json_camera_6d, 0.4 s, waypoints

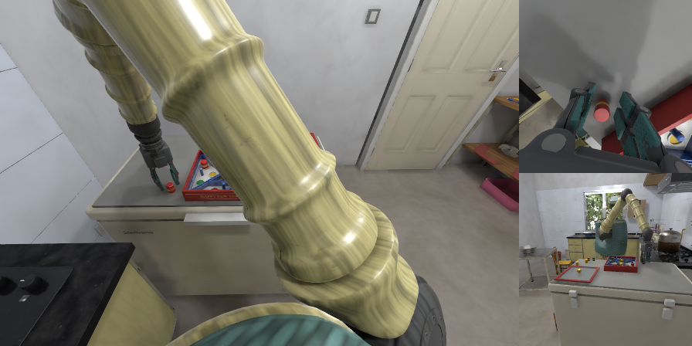R -339 28 723, 0 77 64, 80 -38 46, 42. Base. Head -43 40. Camera 1387, 0 -77 -64
{"arm": {"position": [-0.339, 0.028, 0.723], "rotation": [-0.597, -0.518, 0.613, 0.803, -0.382, 0.459], "gripper": 0.042}, "base": [0.000, 0.000, 0.000], "head": [-0.742, 0.696]}

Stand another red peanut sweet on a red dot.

{"arm": {"position": [-0.339, 0.028, 0.722], "rotation": [-0.597, -0.513, 0.617, 0.803, -0.387, 0.454], "gripper": 0.023}, "base": [0.000, 0.000, 0.000], "head": [-0.742, 0.696]}
